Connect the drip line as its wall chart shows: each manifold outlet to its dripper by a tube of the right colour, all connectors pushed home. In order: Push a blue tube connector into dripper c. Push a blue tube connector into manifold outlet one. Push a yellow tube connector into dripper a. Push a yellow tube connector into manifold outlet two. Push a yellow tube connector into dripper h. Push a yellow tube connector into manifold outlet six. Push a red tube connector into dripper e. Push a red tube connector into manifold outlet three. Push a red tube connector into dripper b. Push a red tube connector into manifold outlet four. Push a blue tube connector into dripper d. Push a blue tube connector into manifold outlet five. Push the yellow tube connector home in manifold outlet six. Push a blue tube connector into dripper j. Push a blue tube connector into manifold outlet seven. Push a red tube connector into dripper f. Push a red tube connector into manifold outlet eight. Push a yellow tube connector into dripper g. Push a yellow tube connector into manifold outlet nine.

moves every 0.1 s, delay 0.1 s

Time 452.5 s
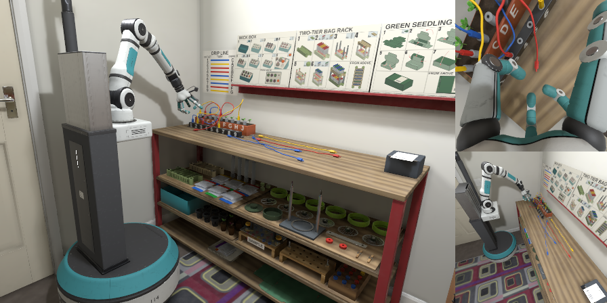C516 R442566719535593510417536458041t500472633i613463629m517523633r484523633l389464631e387455630

R505512489492505523500
R504509491495504520500
R503507494497502515500
R501504497498501509500
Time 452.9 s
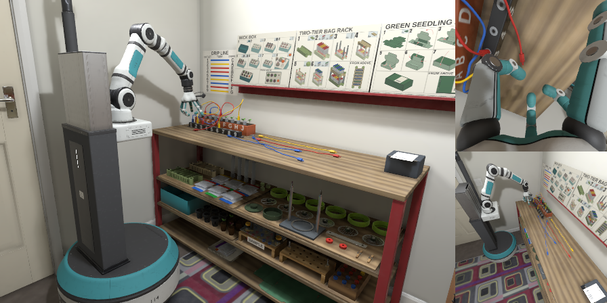C516 R443570716507600501408507462041t500472633i613463629m517523633r484523633l389464631e395459635

R501502499500501504500
hold
R500500498500500500500
R500500498
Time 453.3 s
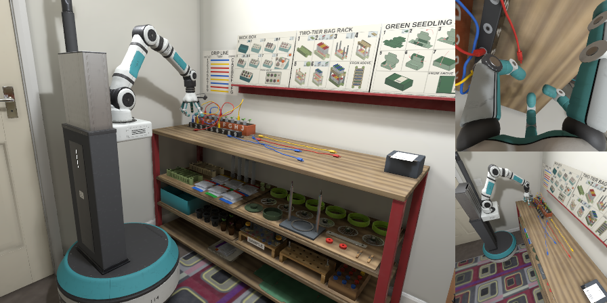C516 R443571716504600500407503462041t500472633i613463629m517523633r484523633l389464631e396459636

hold
R502502496500500501500
R506506491498500503500
R511512483495501506500
R518519474492502511500
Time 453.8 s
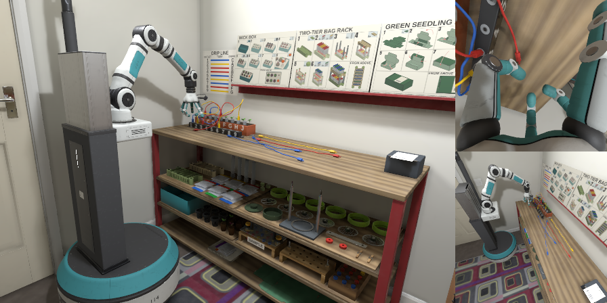C516 R444572713500600498407500463041t500472633i613463629m517523633r484523633l389464631e399461637

R521524468491502513500
R520526469491502512500
R516525476493502509500
R510522485496501506500
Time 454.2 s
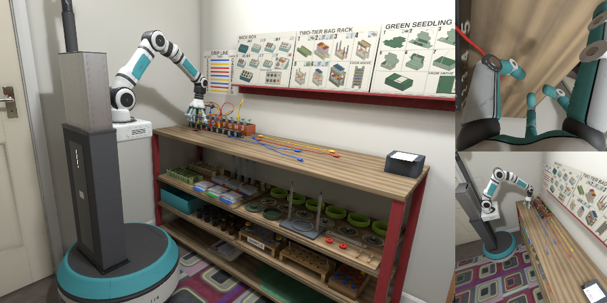C516 R452582701482597486408479467041t500472633i613463629m517523633r484523633l389464631e410468641

R504520493498500503500
R501518497
R500516498
R500511498
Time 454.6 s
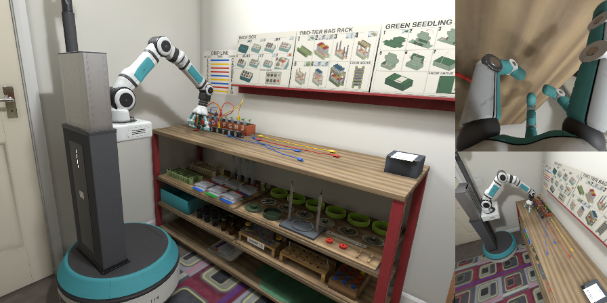C516 R453591698478596483409474468041t500472633i613463629m517523633r484523633l389464631e414472643

R500507496
R500503493
R501501488
R502500483
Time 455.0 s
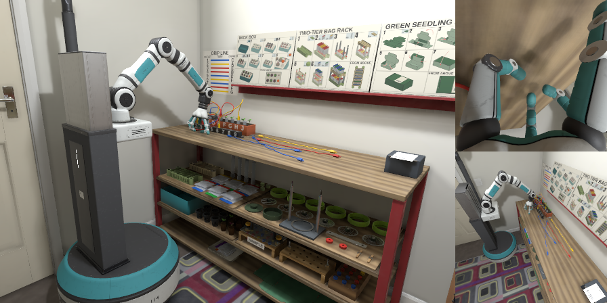C516 R453593696478596483409474468041t500472633i613463629m517523633r484523633l389464631e414472642

R502500480
R502500479
R501501479
R501500478
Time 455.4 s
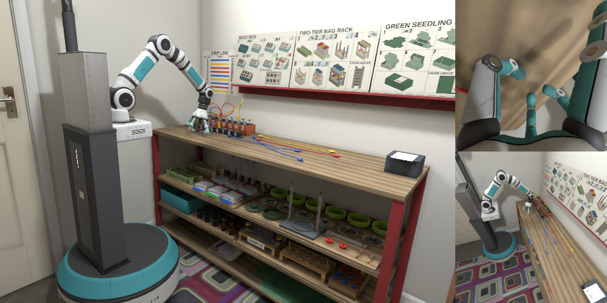C516 R454593688478596484409474468041t500472633i613463629m517523633r484523633l389464631e413469638

R501499479
R502497482
R501491489500500499500
R498481500502498497500
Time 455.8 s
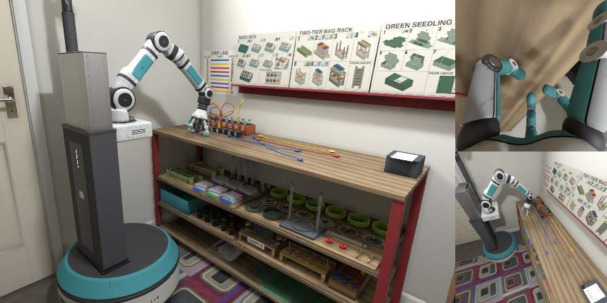C516 R454592680478596484409474468041t500472633i613463629m517523633r484523633l389464631e412465634

R496472514505495494500
R492466528508491491500
R489466538509489490500
R488470544510488490500
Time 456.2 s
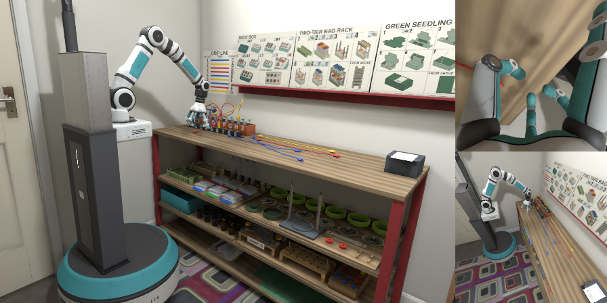C516 R452579689490599491410487457041t500472633i613463629m517523633r484523633l389464631e402459630

R490478541509489491500
R492487531506492494500
R495494519504495497500
R498499507
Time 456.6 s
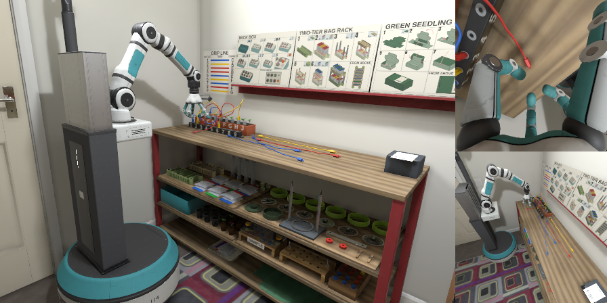C516 R449571706503600500417502445041t500472633i613463629m517523633r484523633l389464631e397457631

R500500500
hold
hold
hold
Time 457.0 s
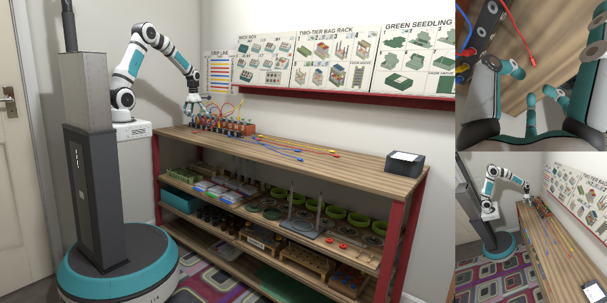C516 R448571707503600501417503444041t500472633i613463629m517523633r484523633l389464631e397457631

R501509499
R503519500500498501500
R505530502499497502500
R506536503499496502500
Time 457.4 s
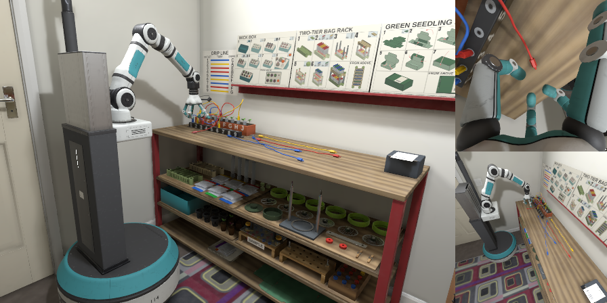C516 R449576707502600501418502442041t500472633i613463629m517523633r484523633l389464631e400460635

R506533502500497501500
R504523500500498501500
R502511499
hold
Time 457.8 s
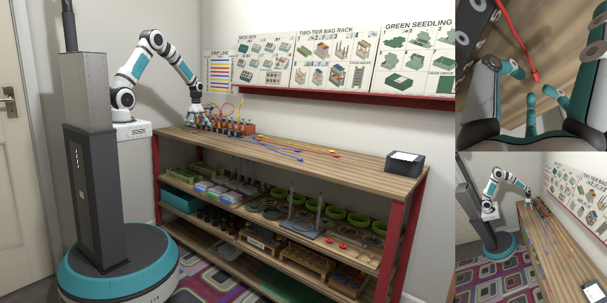C516 R451588708500600500421500439041t500472633i613463629m517523633r484523633l389464631e404465640

hold
R503504499501500499500
R505509501501501498500
R507514501501501498500
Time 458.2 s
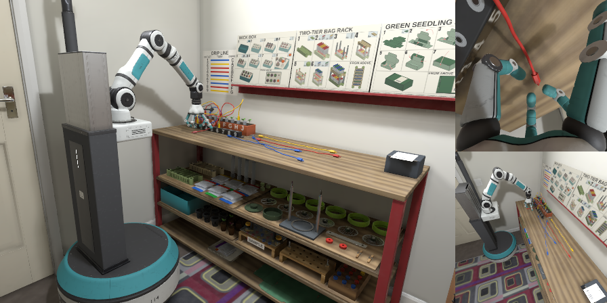C516 R452589709501600500421501439041t500472633i613463629m517523633r484523633l389464631e405465640

R507516501501501498500
R506515501
R503512500
R501507499501500499500
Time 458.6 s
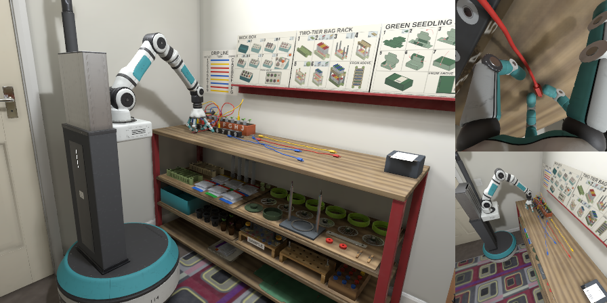C516 R455596710503600501420503440041t500472633i613463629m517523633r484523633l389464631e407469643

R500504498
hold
hold
Rt500502500m499498500r501498500
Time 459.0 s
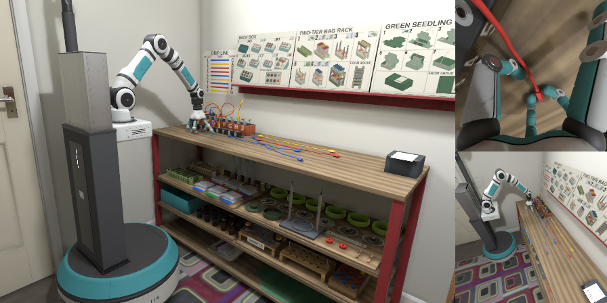C516 R455597710504600502420504440040t500472633i613463629m517523633r484523633l389464631e407469643

Rt500505500m497496500r503496500
Rt500505500m497496500r503496500
Rt500504500m497496500r503496500
Rt500504500m500500499r503495500
Rt500500499m498499499r501499499
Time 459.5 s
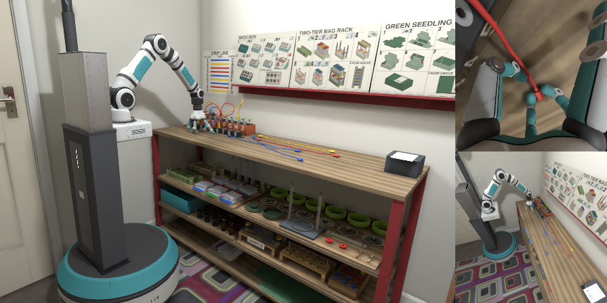C516 R455597710504600502420504440031t500478633i613463629m515519633r486519633l389464631e407469643

Rt500503498i498501502m496496497r503497497l500500499
Rt500507495i494502505m493493495r505494494l502501502
Rt500511492i494502505m491490492r508491492l505502504
Rt500509494i494502505r508492493l506502505
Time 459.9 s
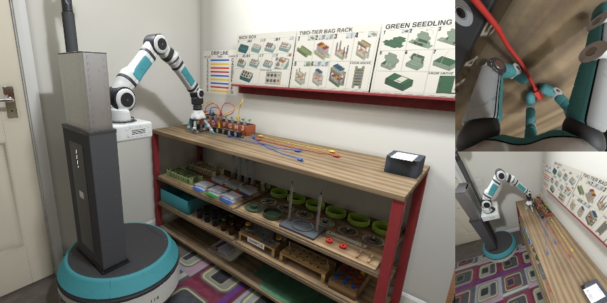C516 R455597710504600502420504440025t500482630i611464631m514516632r486516631l391465633e407469643

Rt500505498i494502505m492494495r508495496l506502505
Rt500501501i494502505m492496497r507498498l506502505
Rt500500502i494502504m493497498r506499500
Rt500491507i510497492m498503502r500505505l492497493
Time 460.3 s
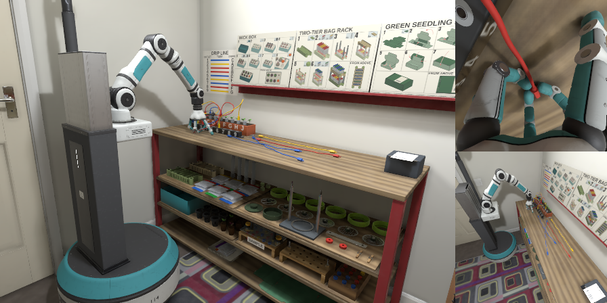C516 R455597710504600502420504440014t500489627i602467638m514511631r488510628l397467638e407469643

Rt500490507i510497492m498504502r500506505l490496491
Rt500490507i510497491r500507505l492497493
R499500499t500495503i504499496m496503500r502506503l496499496
R499498499m495502499r503505501
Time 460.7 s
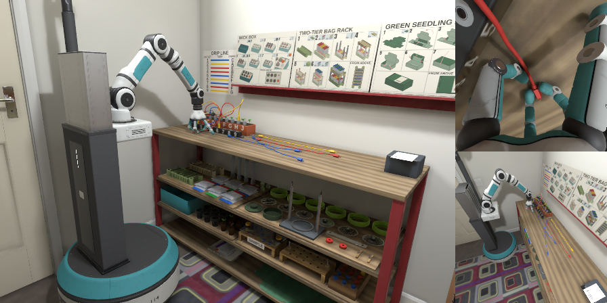C516 R455597710504600502420504440026t500478635i611464630m514515634r486515634l389464631e407469643

R500494498t500500499m494501499r504504500
R500486498t500501499r505502499
R501479499t500502499m494499498
R501475499t500502499m493498497r506500498l498499498
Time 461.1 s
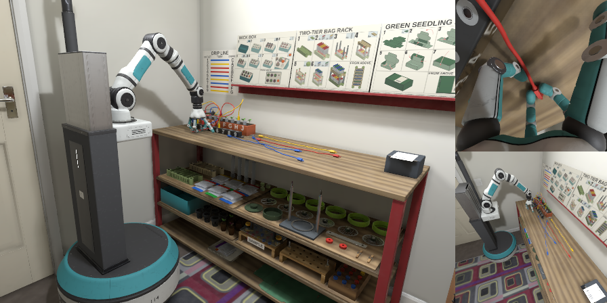C516 R454593709504600502420504440028t500478634i613464629m513518635r486518635l391465632e406466641

R501475498t500502499r506499498
R500480499t500502499m493497496r506499497
R500487499t500503499r507498497l496499496
Rm492496495r507498496
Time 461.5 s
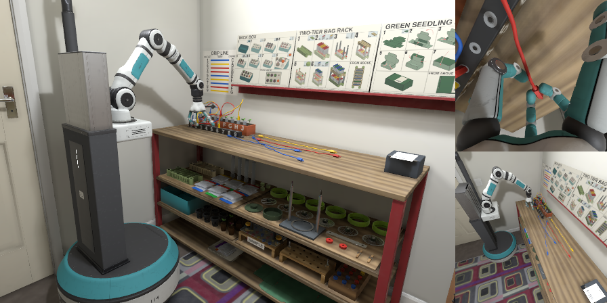C516 R455583710504600502420504440027t500480634i613464629m513518634r487518635l391464632e403463638

Rt500502498r508497496
Rm491496495r508497496
R500500498t500501499m491496495r508497496
Rm491496495
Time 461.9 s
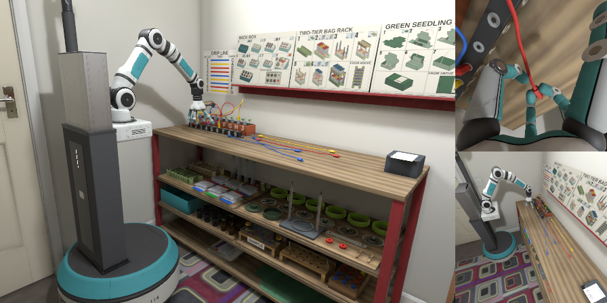C516 R455582710504600502420504440024t500482632i613464629m513516634r487516634l390464632e403463638

R501498499500500498500m491496495r509497496
R501495501500500494500
R501490503500499489500m490496494r509498495
R501485505501498483500
